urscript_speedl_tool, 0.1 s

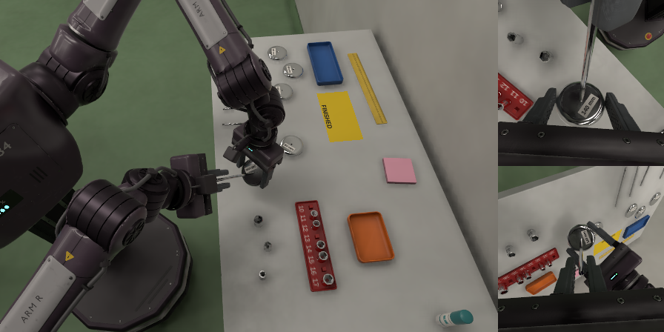R -60 583 310, 50 70 50, -11 -52 84, 16. L 3 668 373, -11 99 -11, -70 0 71, 69. Camera 1623, -1 86 51, 100 1 0

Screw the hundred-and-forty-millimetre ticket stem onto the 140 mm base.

speedl(in_tool([0.000, 0.006, -0.002, 0.04, 0.04, -2.05]), a=5) # right
rq_move(218) # right
speedl(in_tool([0.000, 0.000, 0.000, 0.00, 0.00, 0.00]), a=5) # left
rq_move(117) # left
